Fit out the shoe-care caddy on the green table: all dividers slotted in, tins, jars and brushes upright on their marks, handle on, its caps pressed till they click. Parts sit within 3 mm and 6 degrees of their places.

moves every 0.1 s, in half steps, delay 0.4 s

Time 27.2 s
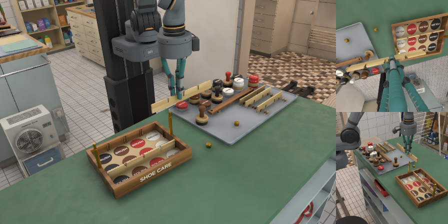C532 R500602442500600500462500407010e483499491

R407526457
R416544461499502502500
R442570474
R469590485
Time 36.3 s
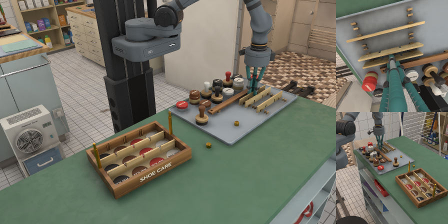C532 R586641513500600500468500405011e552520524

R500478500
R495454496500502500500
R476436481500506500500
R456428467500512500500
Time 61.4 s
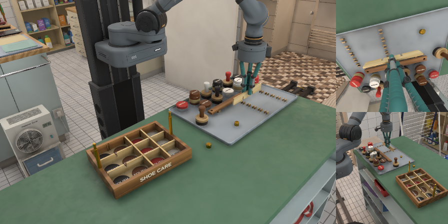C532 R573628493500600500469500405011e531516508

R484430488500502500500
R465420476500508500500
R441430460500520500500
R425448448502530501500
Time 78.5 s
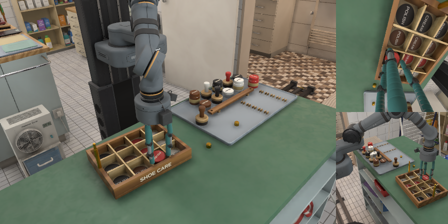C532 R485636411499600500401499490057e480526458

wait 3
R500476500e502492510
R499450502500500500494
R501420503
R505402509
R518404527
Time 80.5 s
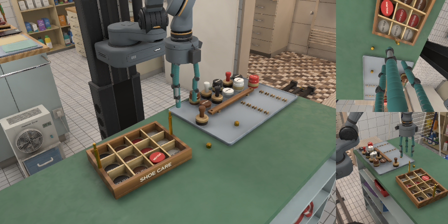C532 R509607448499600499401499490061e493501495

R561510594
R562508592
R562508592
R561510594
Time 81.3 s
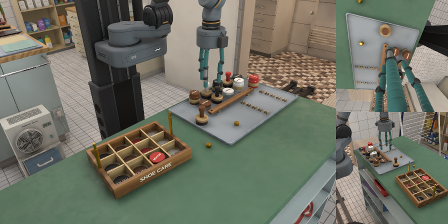C532 R535611490499600500401499490061e506498522

R562510592
R562510592
R561510594
R561510594
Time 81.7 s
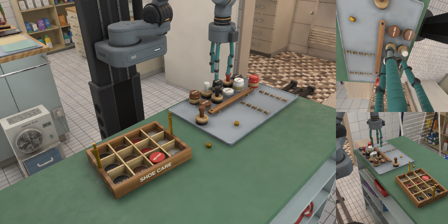C532 R549613511499600500400499490061e513499535

R562514592
R559526589
R555540584501500498500
R543556563
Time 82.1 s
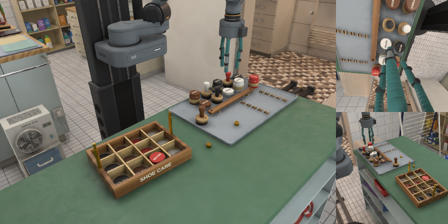C532 R562615532499600500401499490061e521503546

R528564538
R512554517
R503536504
R499518497
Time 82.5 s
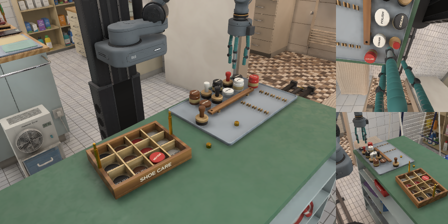C532 R575621552499600500400499490061e531510557

hold
hold
hold
hold
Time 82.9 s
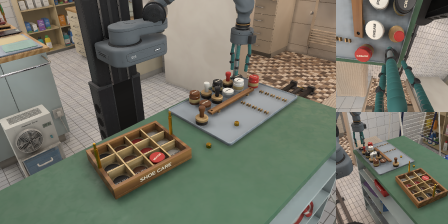C532 R579633557499600500400499490061e537517560

R500512500
R500522500
R500522500
R501516498500500500486
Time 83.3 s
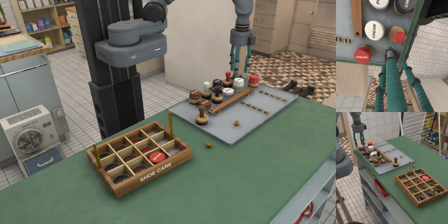C532 R579633557500600500400500490061e537517560

R500510500
hold
hold
hold
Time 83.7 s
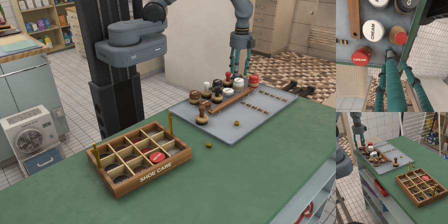C532 R579637557500600500400500490061e539519560

hold
R500500500500500500497
hold
hold
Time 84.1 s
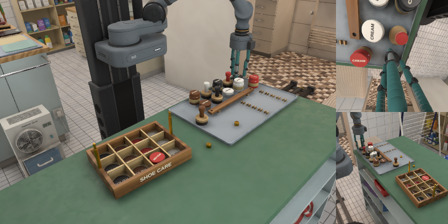C532 R579638557500600500400500490050e540520560

R500478500500500500493
R500452500
R498424499
R495406496
R485402477
R470412456
R453434437
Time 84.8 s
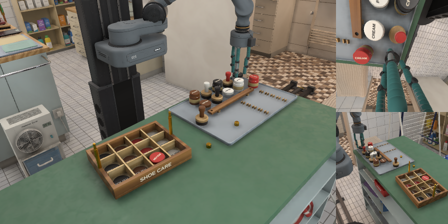C532 R579631557500600500400500490049e535514560

R442454423
R437472414
R436482413e458480464
R436490413
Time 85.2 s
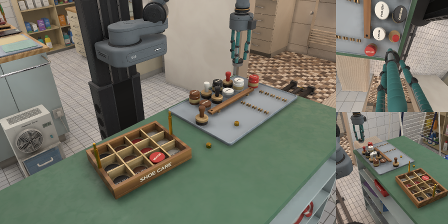C532 R574611551501600500401501490049e523503555

R434494412
R435496410
R435496410
R434498412
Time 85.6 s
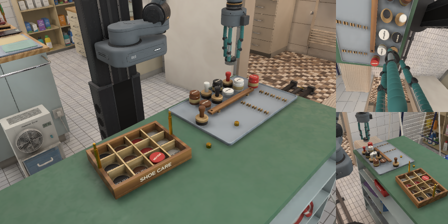C532 R562605534501600501400501490049e515498549

R436496413
R436496413
R436496413
R436498413
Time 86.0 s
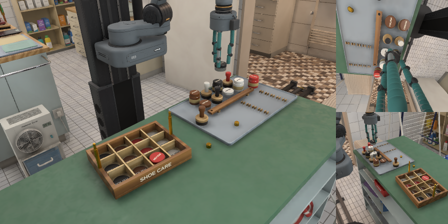C532 R546604512500600500400500490049e506495537

R436496413
R436496413
R436496411
R436496411
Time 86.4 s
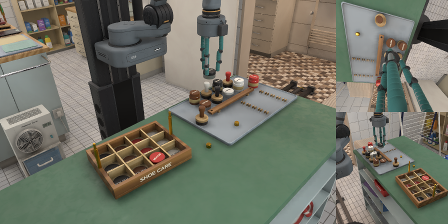C532 R534604495500600500400500490049e501494529

R436496413498502499500
R436496413
R436496413
R436496411
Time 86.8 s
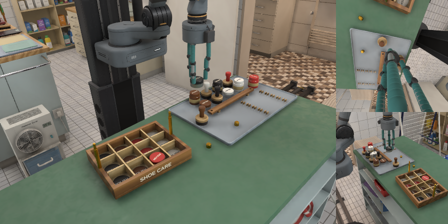C532 R520603476500600500400500490049e496495517

R436496411
R436496413
R436496413
R436496411e470528434
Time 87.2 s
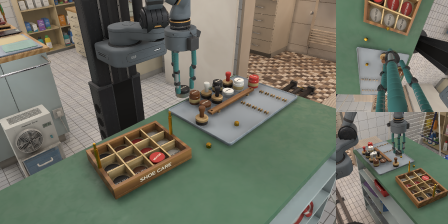C532 R504602454500600500400500491049e488497500

R436496411
R436498413
R436498413
R434502412
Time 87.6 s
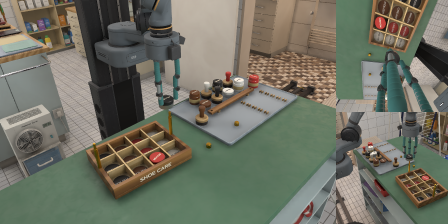C532 R491601437500600500400500491049e483500488

R436508413
R437522414
R442536418
R453558432
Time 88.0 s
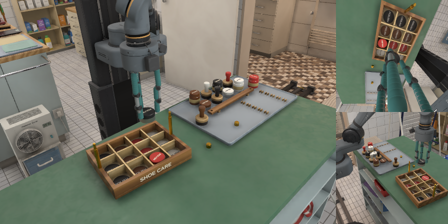C532 R477600418500600501400500491049e474507473

R465578449
R482584473
R497578492
R503556499
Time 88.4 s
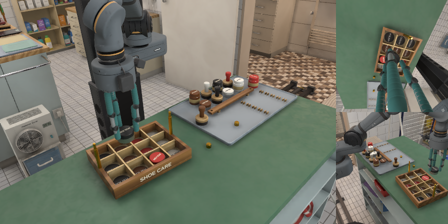C532 R462607397500600501400500491049e462523453

R504536502
R502518501
hold
hold
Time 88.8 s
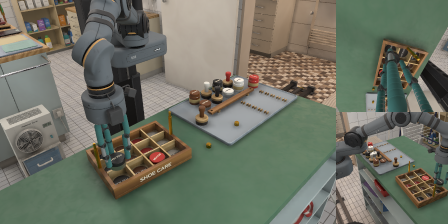C532 R458624392500600500400500491049e460532448

hold
hold
hold
R500512500
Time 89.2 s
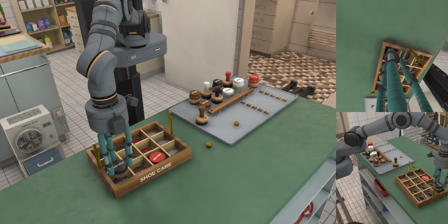C532 R459627392500600500400500491049e460533447

R499524502502500501500
R498528499
R498528499
R500522500
R502514501
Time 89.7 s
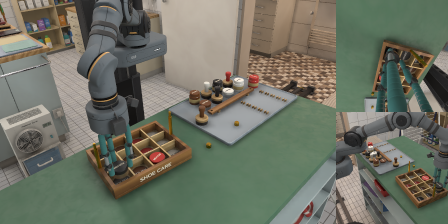C532 R459630392500600500400500491049e460534447

hold
hold
hold
R497500501500500500518
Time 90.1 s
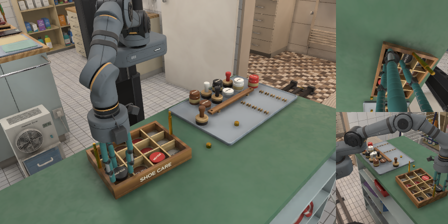C532 R458635392500600501400500491049e460537446

hold
R500500500
hold
hold
hold
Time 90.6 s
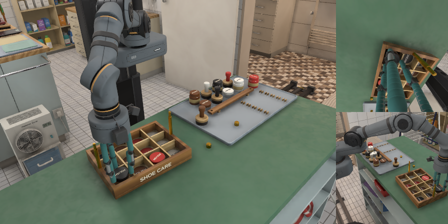C532 R458635392500600501400500491051e460537446

hold
hold
hold
hold
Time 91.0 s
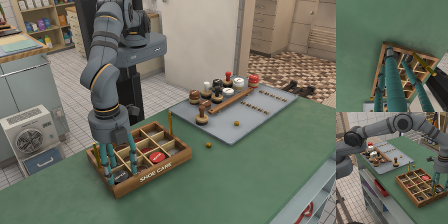C532 R458635392500600501400500491067e460537446

R499500497500500500460
R500500496500500500460
R499500497500500500460
R500500500500500500460
R500500500500500500460
R500500500500500500468
R500504500
R500508500
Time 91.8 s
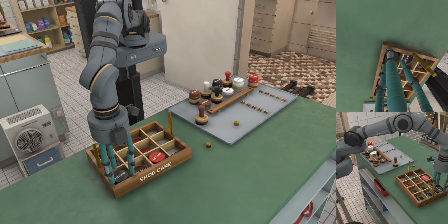C532 R458635392500600501400500491052e460538445

R500508500
R500506500
R500504500
R499502502
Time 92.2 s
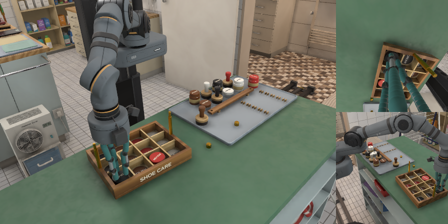C532 R458636392500600501400500491015e460538445

R500500504
R500500509
R501500507
hold
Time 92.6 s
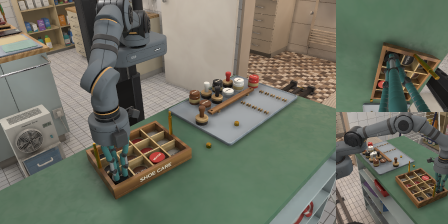C532 R458637392500600501400500491015e460539445

R500490500
R500482500
R500486500
hold
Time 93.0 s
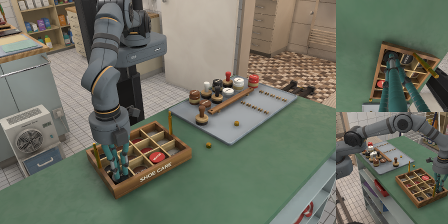C532 R458637393500600500400500491015e461537446

hold
hold
R499506497
R501512494
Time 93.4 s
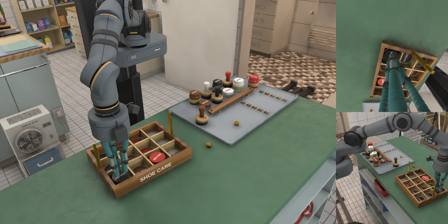C532 R458634393500600500400500491015e461536446

R501512494
R500508496
R500504500
R501500503
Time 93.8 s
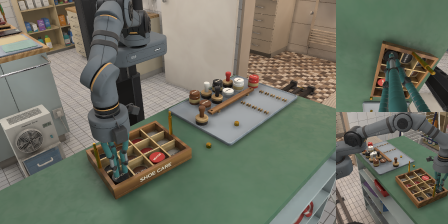C532 R458635393500600501400500491016e461536446

R501500507
R501500512
R500500509
R500498504
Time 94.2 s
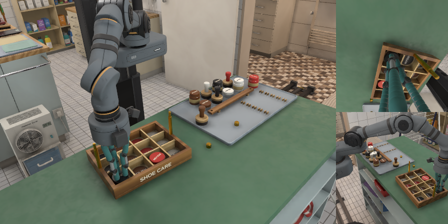C532 R458637392500600501400500491015e460538445

R500490500
R500482500
R500486500
hold
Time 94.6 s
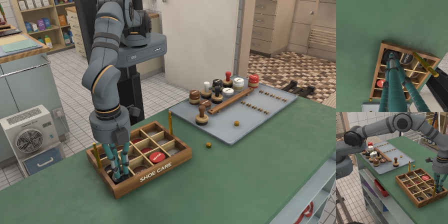C532 R458637394500600500400500491015e461537446

hold
hold
R499508493
R499514488
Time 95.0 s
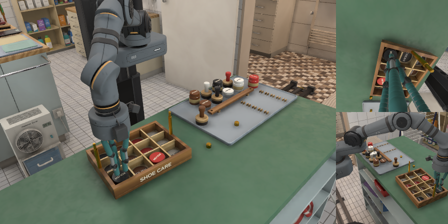C532 R458634394500600500400500491016e461535447

R500514491
R500510496
hold
hold
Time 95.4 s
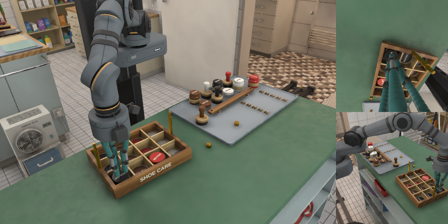C532 R458636393500600501400500491016e460537446

R501500507
R500502513
hold
R500498504
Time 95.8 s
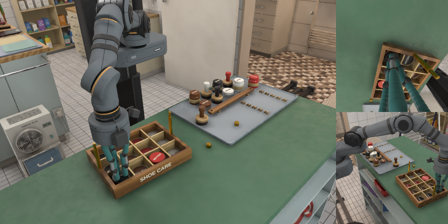C532 R458637392500600501400500491016e460538445

R500490500
R500482500
hold
R500496500
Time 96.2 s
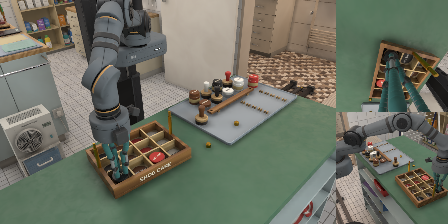C532 R458637394500600500400500491015e461537446

hold
hold
hold
R500478500
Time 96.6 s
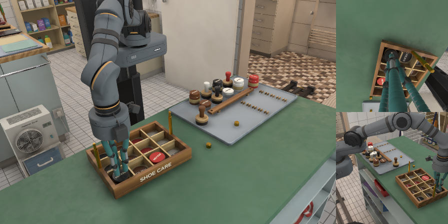C532 R459634394500600500400500491016e461535447

R500454500
R504426506
R512410517500498500540
R528416538500492500540
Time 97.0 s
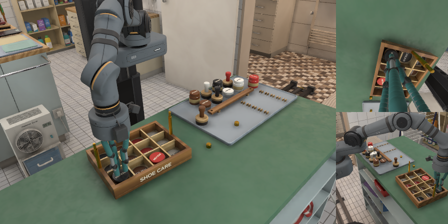C532 R459633394500600500400500491015e461534447

R544434559502484501540
R556452576502480501540e545442567
R562470583502476501500
R565484590503474499500
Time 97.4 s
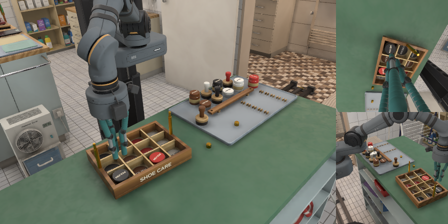C532 R461615398500600500401500488021e463522454

R564492589503474499500
R564498589502474501500
R566500588502474501500
R566500588502474501500
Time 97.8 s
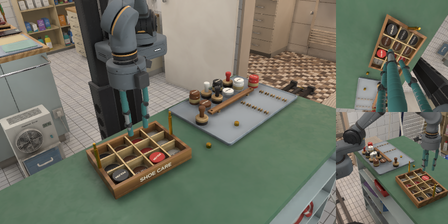C532 R472608413500600499403500474050e470512466

R563500586502474501500
R562500588503474499500
R564500589503476499500
R564500587502476501500
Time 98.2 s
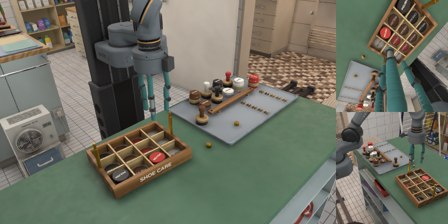C532 R488607435500600499412499453061e482502485

R563500586502474501500
R563500586503474499500
R563502586503474499500
R564506587500474500500
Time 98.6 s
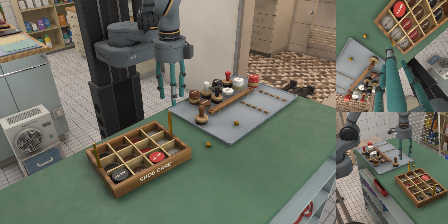C532 R500607452500600499421500439061e487498496

R564510587500474500500
R562518583503476499500
R559532580503478499500
R551554569500482500500
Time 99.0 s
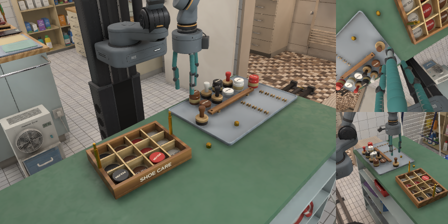C532 R514608471500600500435500424061e493496509

R540570555500488500500
R524578532501494498500
R508574511e543538472
R500556500501500498500
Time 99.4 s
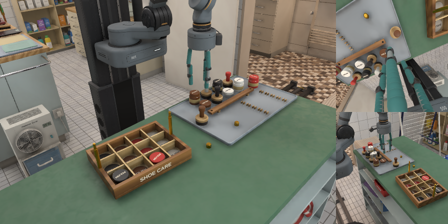C532 R528614489500600500449500414061e501496519

R498534499
R500516500
hold
hold
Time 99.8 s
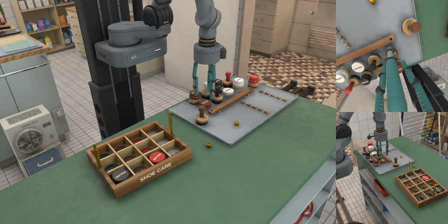C532 R532631495500600500453500412061e514504514

hold
hold
R499512497
R499522497
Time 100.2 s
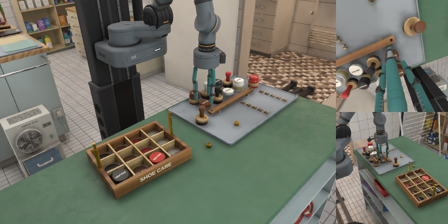C532 R532633495500600500453500412061e515506513

R501522498
R501516498500502500486
R500510500
hold
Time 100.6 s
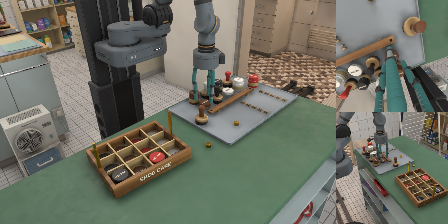C532 R532635495500600500453500412061e516507511

hold
R500500500
hold
hold
